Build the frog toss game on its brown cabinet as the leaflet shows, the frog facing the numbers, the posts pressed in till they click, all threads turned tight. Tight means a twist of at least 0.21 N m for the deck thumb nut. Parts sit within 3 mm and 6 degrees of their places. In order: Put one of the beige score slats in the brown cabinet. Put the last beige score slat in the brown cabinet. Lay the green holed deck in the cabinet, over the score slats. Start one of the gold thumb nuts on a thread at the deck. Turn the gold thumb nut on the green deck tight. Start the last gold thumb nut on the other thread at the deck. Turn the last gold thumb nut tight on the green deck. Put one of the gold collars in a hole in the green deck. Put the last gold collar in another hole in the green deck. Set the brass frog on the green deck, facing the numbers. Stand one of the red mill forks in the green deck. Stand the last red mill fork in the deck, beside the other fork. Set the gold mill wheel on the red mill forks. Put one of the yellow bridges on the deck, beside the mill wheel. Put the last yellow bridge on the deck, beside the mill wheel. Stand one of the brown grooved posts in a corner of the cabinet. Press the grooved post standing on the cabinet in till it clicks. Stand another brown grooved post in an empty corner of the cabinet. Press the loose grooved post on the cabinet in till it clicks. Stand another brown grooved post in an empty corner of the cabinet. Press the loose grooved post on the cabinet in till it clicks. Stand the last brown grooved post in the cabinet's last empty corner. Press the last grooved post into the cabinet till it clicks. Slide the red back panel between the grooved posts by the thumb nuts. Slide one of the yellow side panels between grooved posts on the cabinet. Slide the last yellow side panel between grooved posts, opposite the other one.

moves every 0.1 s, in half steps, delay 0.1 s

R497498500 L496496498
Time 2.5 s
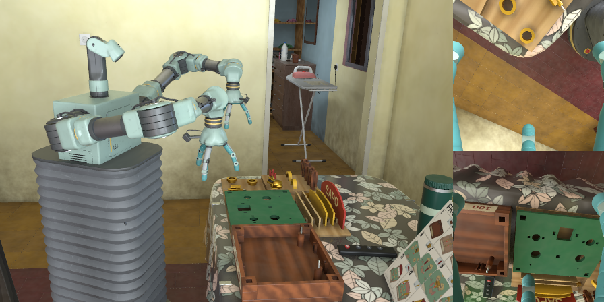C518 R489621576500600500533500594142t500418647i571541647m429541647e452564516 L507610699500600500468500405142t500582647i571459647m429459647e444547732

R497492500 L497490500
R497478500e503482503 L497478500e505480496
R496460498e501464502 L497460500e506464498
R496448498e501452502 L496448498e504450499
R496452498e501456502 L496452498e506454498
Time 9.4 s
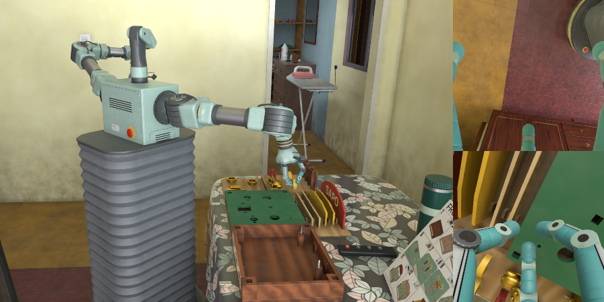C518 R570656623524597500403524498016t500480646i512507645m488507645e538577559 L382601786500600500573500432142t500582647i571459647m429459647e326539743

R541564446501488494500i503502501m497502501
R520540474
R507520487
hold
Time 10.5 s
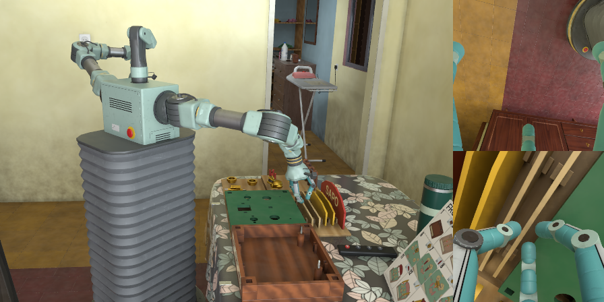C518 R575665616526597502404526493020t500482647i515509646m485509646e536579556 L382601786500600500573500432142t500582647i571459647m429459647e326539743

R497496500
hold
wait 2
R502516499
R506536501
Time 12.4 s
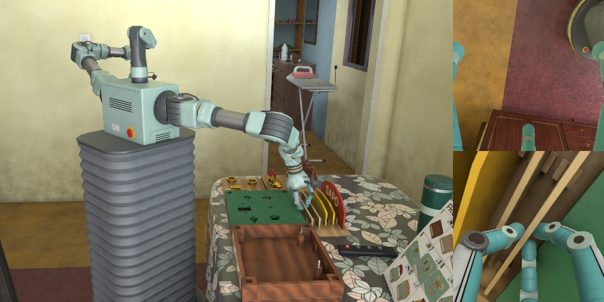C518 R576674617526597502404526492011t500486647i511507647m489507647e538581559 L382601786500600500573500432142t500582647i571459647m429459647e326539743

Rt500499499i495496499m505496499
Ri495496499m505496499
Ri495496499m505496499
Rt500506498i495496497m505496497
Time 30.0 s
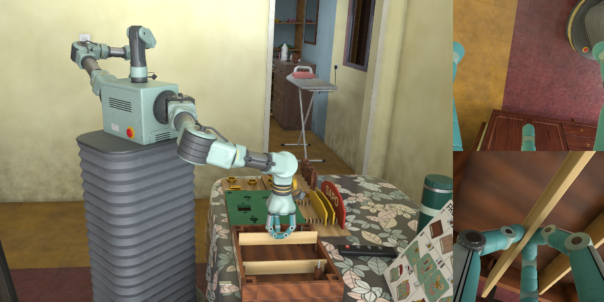C518 R542663538500600502509502400002t500487645i505504642m494504642e479582516 L382601786500600500573500432142t500582647i571459647m429459647e327539743

R499510498
R499506498e494512499
Re497508500
hold
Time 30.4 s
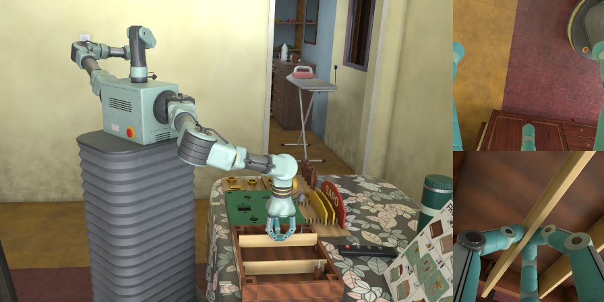C518 R542665538500600502509502400002t500487645i505504642m494504642e479583516 L382601786500600500573500432142t500582647i571459647m429459647e327539743

hold
hold
R500508500
R499516498
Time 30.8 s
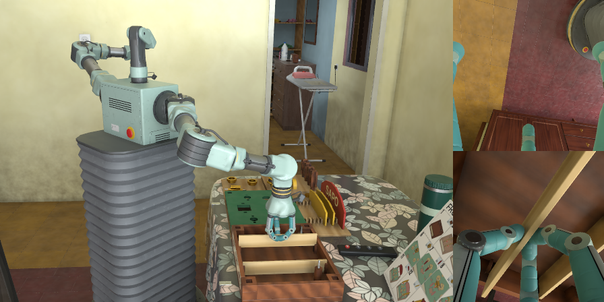C518 R542665538500600502509502400002t500487645i505504642m494504642e479583516 L382601786500600500573500432142t500582647i571459647m429459647e327539743

R499528498
R499530498
R499530498
R500522500
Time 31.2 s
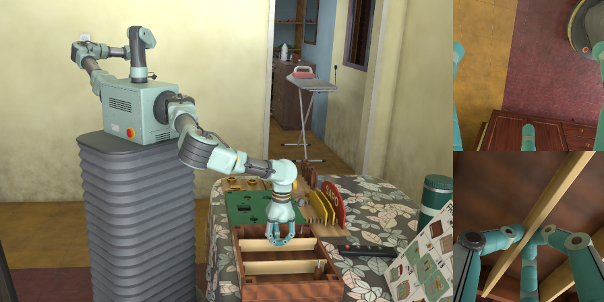C518 R542669538500600502509502400002t500487645i505504642m494504642e480585516 L382601786500600500573500432142t500582647i571459647m429459647e327539743

hold
R498504501
hold
hold
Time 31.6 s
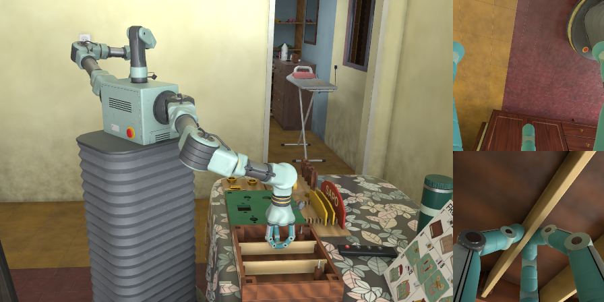C518 R542672538500600502509502400002t500487645i505504642m494504642e480586516 L382601786500600500573500432142t500582647i571459647m429459647e327539743

Rt500512494i489493493m511493493
R499498498t500504498i496497498m504497498
Rt500499500i501500500m499500500
R499496498t500498500i502501500m498501500
R499496498t500497500i503502500m497502500
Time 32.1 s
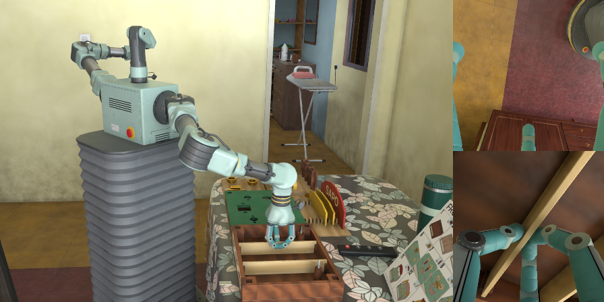C518 R542672538500600502509502400004t500485645i506505643m494505643e480586516 L382601786500600500573500432142t500582647i571459647m429459647e327539743

R499490498t500496500i503502500m497502500e494504499
R499474498t500487500i515508502m486508502
R498454504t500479501i522512503m478512503
R498434522502496499500t500474501i528515503m472515503
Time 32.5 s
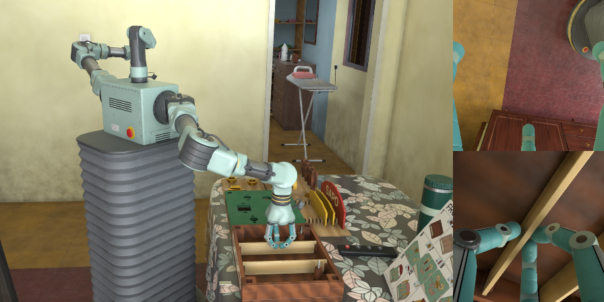C518 R542670538500600502509502400016t500479646i511508643m489507643e480586516 L382601786500600500573500432142t500582647i571459647m429459647e327539743

R496424549503490500500t500472501i528515502m471516502
R496438591506482501500t500472500i528515501m472516501e521478504
R495458625507476502500t500473500i527515500m473515500e542496510
R496482647507472502500t500481500
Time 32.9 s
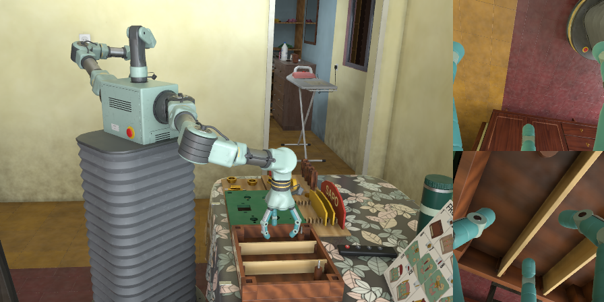C518 R542660545500600503514503401087t500446647i543525647m456526647e480581516 L382601786500600500573500432142t500582647i571459647m429459647e327539743

R495494653507470502500
R495504656507470502500
R493508654508470504500e601514542
R493510654508470504500t500501500e610514553
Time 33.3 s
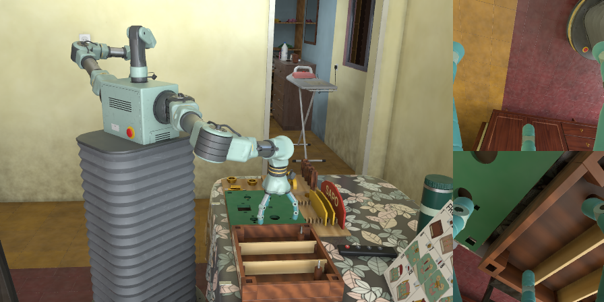C518 R541658570498600506530507405127t500427647i562535646m438535647e492582520 L382601786500600500573500432142t500582647i571459647m429459647e327539743

R492510656508470504500e616510564
R489510655508470504500
R485512656508470504500
R478512654508470504500
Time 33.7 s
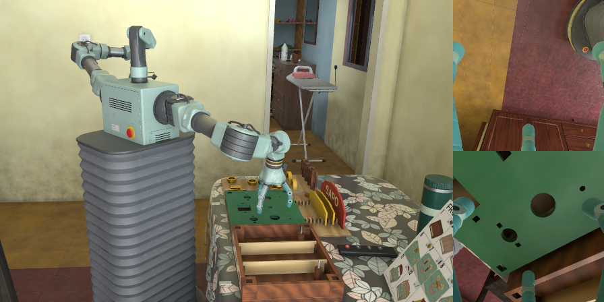C518 R540660596495599510546511412127t500428647i562536646m438536647e511583530 L382601786500600500573500432142t500582647i571459647m429459647e327539743

R468512649508470504500
R452514634508472504500
R439518616507474502500
R441528583505480503500
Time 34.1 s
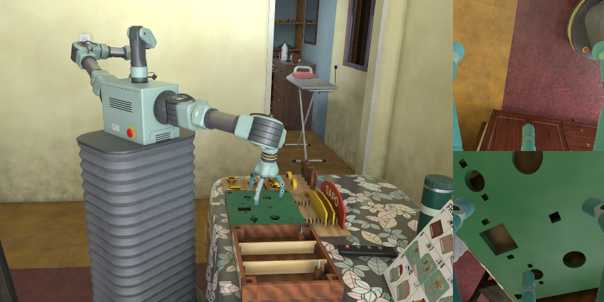C518 R535662621491599512560515421127t500428647i562536646m438536647e531580548 L382601786500600500573500432142t500582647i571459647m429459647e327539743

R455534552504486502500
R474528526
hold
R496504501
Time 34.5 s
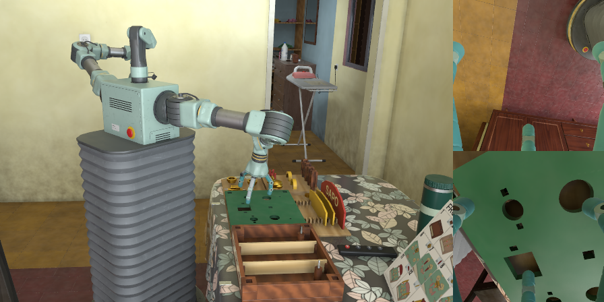C518 R527668632488598513567518428127t500428647i562536646m438536647e539580561 L382601786500600500573500432142t500582647i571459647m429459647e326539743

hold
hold
hold
hold
hold
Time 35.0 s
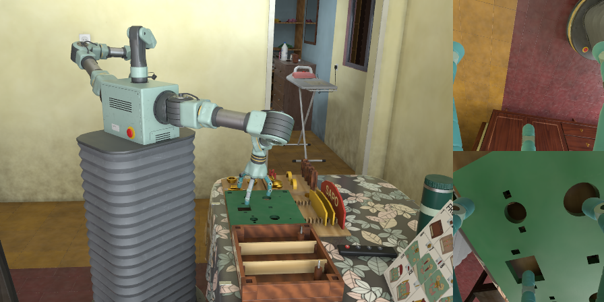C518 R526668633488598513567518428127t500428647i562536646m438536647e539581561 L382601786500600500573500432142t500582647i571459647m429459647e326539743

R502498496
hold
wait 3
Rt500499501i494497500m502499500
hold
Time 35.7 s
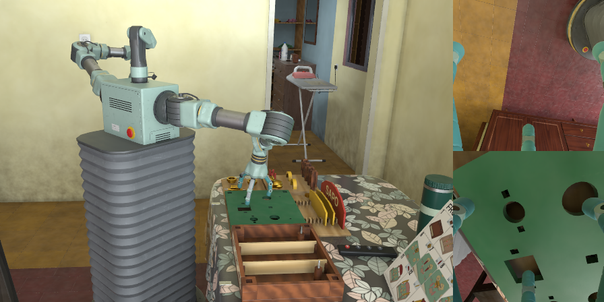C518 R527668632488598513567518428127t500428647i561535646m438535647e539581561 L382601786500600500573500432142t500582647i571459647m429459647e326539743

Rt500499501i494497500
Rt500497500i497498500
hold
Rt500496499
Rt500496499
hold
Rt500497500
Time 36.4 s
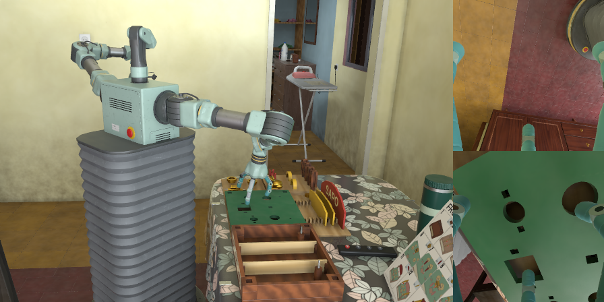C518 R527668632488598513567518428125t500422647i555532646m440535647e539581561 L382601786500600500573500432142t500582647i571459647m429459647e326539743

Rt500497500
Rt500497499
Rt500495498
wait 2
R500516500t500499500
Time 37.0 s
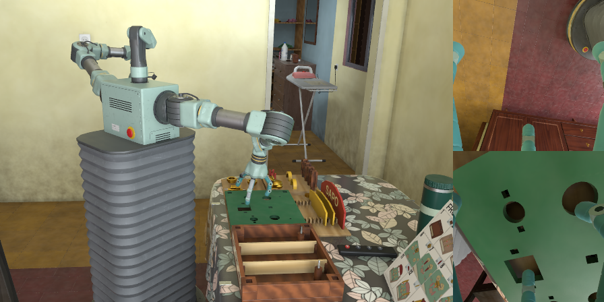C518 R527668632488598513567518428129t500415645i555532646m440535647e539581561 L382601786500600500573500432142t500582647i571459647m429459647e326539743

R500534500t500501500
R499548498
R499548498t500501500
R499532498
